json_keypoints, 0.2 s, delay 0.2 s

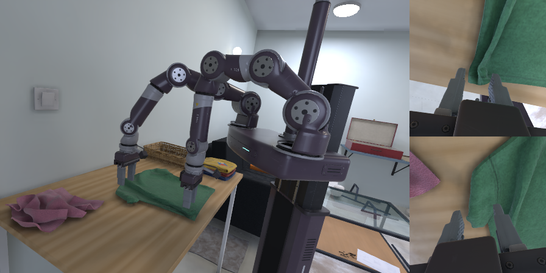R 538 -170 86, 0 0 -100, -55 -84 0, 45. L 291 -37 67, 0 0 -100, -55 -84 0, 37. Base. Camera 443 634 463, -25 -95 -19, -96 22 14
{"right": {"points": [537.9, -170.4, 205.7, 555.8, -142.5, 85.8, 520.0, -197.3, 85.6]}, "left": {"points": [291.0, -37.3, 186.9, 275.0, -60.8, 66.9, 306.2, -13.3, 66.9]}, "base": [0.0, 0.0, 0.000]}

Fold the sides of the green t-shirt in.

{"right": {"points": [542.8, -167.5, 153.7, 561.4, -139.5, 33.9, 526.2, -194.8, 33.4]}, "left": {"points": [284.7, -30.6, 151.1, 270.0, -54.5, 31.0, 300.4, -6.5, 31.2]}, "base": [0.2, -0.1, 0.001]}
